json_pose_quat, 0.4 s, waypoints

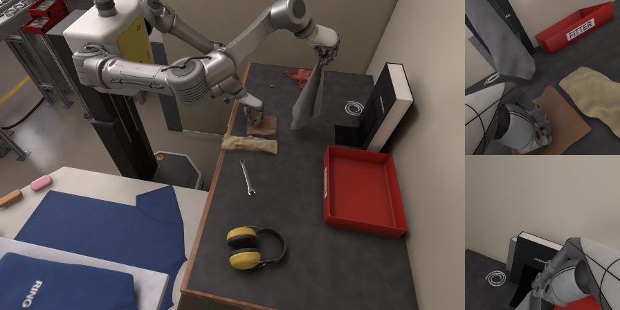R 832 -30 1311, 14 34 -93, 99 -5 13, 0, tips 18 47 135, 24 56 136, 6 54 137, -11 51 131. L 613 -13 940, 7 -12 -99, -100 -1 -7, 0, tips 18 -46 135, 25 -58 136, 6 -56 135, -11 -52 131. Base. Camera 689 -902 1820, -12 61 -78, 98 19 -1
{"right": {"position": [0.832, -0.030, 1.311], "rotation": [0.075, -0.704, -0.685, -0.169], "gripper": 0.000, "thumb": [0.018, 0.047, 0.135], "index": [0.024, 0.056, 0.136], "middle": [0.006, 0.054, 0.137], "ring": [-0.011, 0.051, 0.131]}, "left": {"position": [0.613, -0.013, 0.940], "rotation": [0.020, 0.707, -0.704, 0.067], "gripper": 0.000, "thumb": [0.018, -0.046, 0.135], "index": [0.025, -0.058, 0.136], "middle": [0.006, -0.056, 0.135], "ring": [-0.011, -0.052, 0.131]}, "base": [0.000, 0.000, 0.000]}

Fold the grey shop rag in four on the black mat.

{"right": {"position": [0.833, -0.030, 1.311], "thumb": [0.021, 0.071, 0.125], "index": [0.021, 0.040, 0.130], "middle": [0.006, 0.044, 0.131], "ring": [-0.011, 0.052, 0.131]}, "left": {"position": [0.612, -0.013, 0.951], "rotation": [0.021, 0.707, -0.704, 0.066], "gripper": 0.007, "thumb": [0.016, -0.037, 0.134], "index": [0.026, -0.063, 0.136], "middle": [0.006, -0.064, 0.137], "ring": [-0.011, -0.062, 0.131]}}
